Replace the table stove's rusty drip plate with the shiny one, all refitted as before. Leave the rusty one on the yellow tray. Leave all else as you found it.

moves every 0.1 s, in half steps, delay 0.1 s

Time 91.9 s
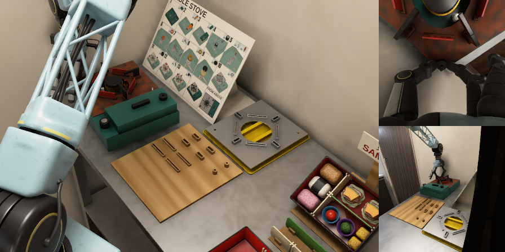C541 R410713551493600504483502401022t500476675i530611668m500522677r470609670e466586463

R502500500495570503500m500501500
R500500500494590503500t500499500m500501500
R500500500494594503500t500498500m500501500
R500500500494580503500t500501500i500510492m500497500r500511490
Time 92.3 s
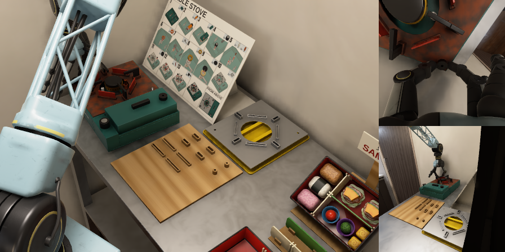C541 R410713551493600504436498423026t500475675i530614665m500524677r470613667e462583462

R500498500496550501500t500505499i500505496m500492498r500509493
R502498498498522500500t500509498i500496503m500488497r500503498
R500500500500506500500m500488496r500496503
R500500500t500508498i500492506m500488496r500492506
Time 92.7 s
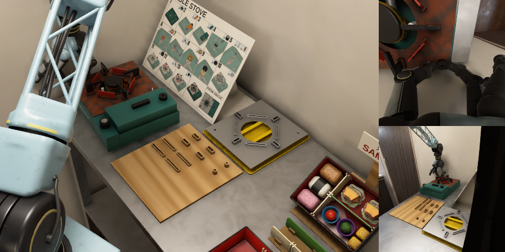C541 R410713551493600504415496448022t500477675i530617663m500522677r470619662e456580462

Ri500492505r500492506
Ri500492505m500488496r500492505
R500500500500484498500i500492505r500494504
R500500498504448499500i500492505r500495503
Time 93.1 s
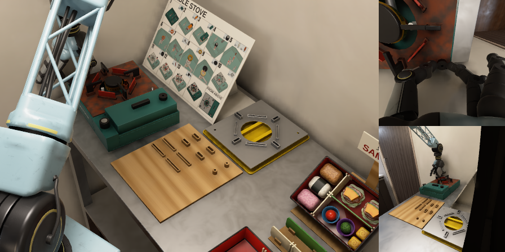C541 R410713551493600504417497444021t500477675i530606670m500522677r470608670e457581462

R500500498506418497500i500492505r500495503
R500498500506410497500i500493504
R500500500506410497500r500496502
R500500500506430499500t500504499i500500499m500495499r500499500
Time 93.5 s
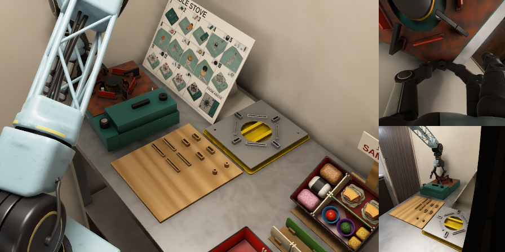C541 R410713551493600504460501408021t500477676i530598675m500521677r470603673e462584462

R500498500504460499500t500500499i500503498m500500501r500503499
R500500500500508500500t500499500i500504498m500501500e504502501
R500502498496556501500
R502502498494584503500t500499500m500501499r500500499
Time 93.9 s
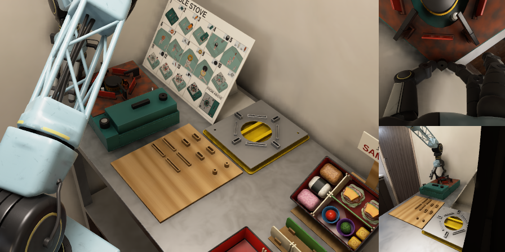C541 R410713551493600504473502404024t500476676i530601674m500523678r470606671e466586463

R500498500494592503500t500498500m500501500r500499500
R500498500494590503500t500501500i500520487r500517487
R500498500495564503500t500504499i500521485m500494499r500521484
R500498500498530502500t500508498i500510493m500489497r500516488
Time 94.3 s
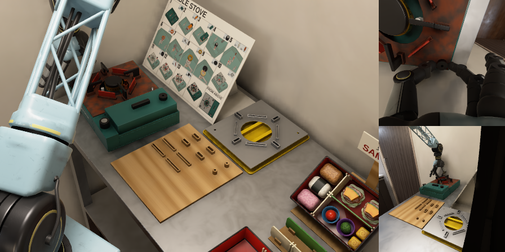C541 R410713551493600504418497443025t500475676i530616664m500523678r470612667e458581462

R502500498500480498500t500509497i500495503m500487496r500503498
R500500498505432497500r500497502
R502500500506410497500t500508497i500492505m500488496r500496503
R502500500508408497500i500492505r500496503
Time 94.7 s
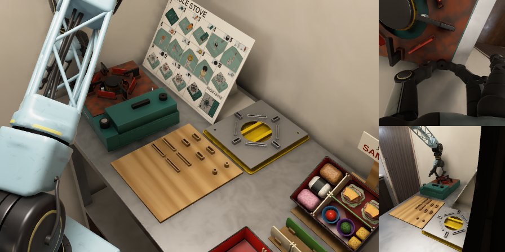C541 R410713551493600504438499422021t500477675i530612667m500521677r470613667e460582462

R502500500506416497500t500506498i500495503m500492497
R500500498504446499500t500502500i500502499m500498500r500501500
R500500500502484500500t500499500i500505497m500501500r500502498
R500500500498532502500
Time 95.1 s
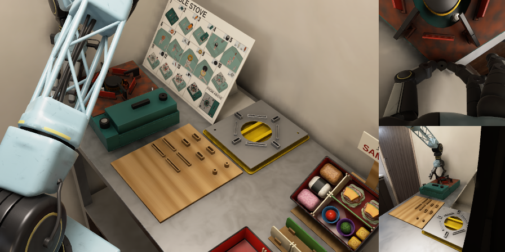C541 R410713551493600504483503401022t500476676i530608669m500522677r470611668e466587463

R500500500494572503500t500499500m500501500
R500500500494590503500t500499500r500505497
R500498500494592503500t500498500m500501500
R500498498494578503500t500502499i500513490m500497499r500517487
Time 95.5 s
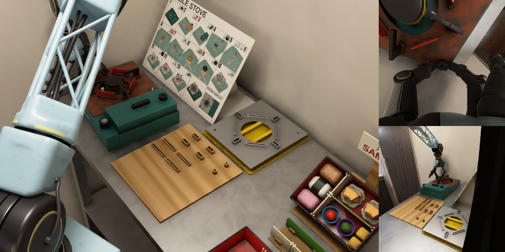C541 R410713551493600504429498429027t500474676i530611667m500524678r470609669e460582462

R500500500496548501500t500506499i500508494m500492498r500513490
R502500500500506500500t500509497i500498502m500488496r500505496
R500500500504454499500m500488497r500494505
R500500498506420497500t500507498i500492506r500491507
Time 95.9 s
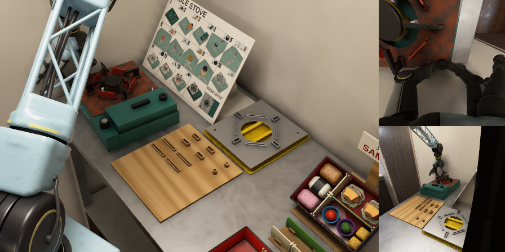C541 R410713551493600504420497440022t500477675i530617664m500522677r470619662e458581462

R500498500507408495500i500492505r500492506
R500498500506408497500i500492505r500494504
R502500500506430499500t500504499i500499501m500495499r500499500
R502500500504462499500t500501500i500505497m500501500r500504497
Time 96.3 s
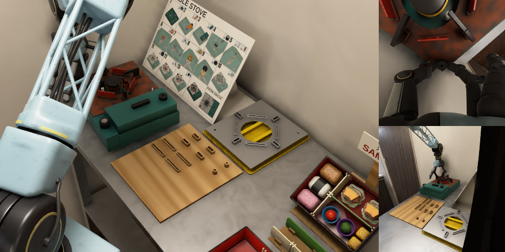C541 R410713551493600504475502403021t500476675i530607670m500521677r470610669e465586463

R500500500500508500500t500499500
R500500500496556501500m500501500
R500500498494584503500t500499500m500501500
R500498500494590503500t500498499e470480496
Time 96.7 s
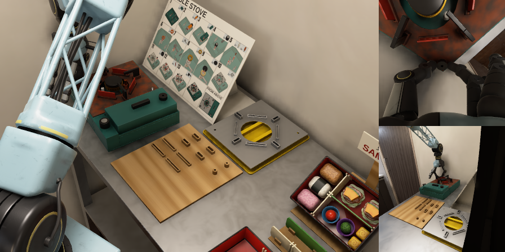C541 R410713551493600504450500413026t500475676i530612667m500524678r470615665e462584462

R500500500494588503500t500501500i500512490r500510491
R502500500494564503500t500504499i500510492m500494499r500508493
R500498500498532502500t500508498i500501499m500489497r500499500
R500500498502480498500t500509498i500492506m500487496r500492506
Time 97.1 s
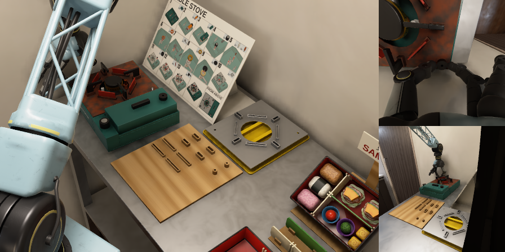C541 R410713551493600504417496445023t500476675i530621660m500522678r470621660e458581462

R500500498505432497500i500492506
R500500500506410497500t500508498i500492506m500488496r500492505
R502500500508408497500i500492505r500492505
R502500498506416497500t500506498i500495503m500492497r500496503
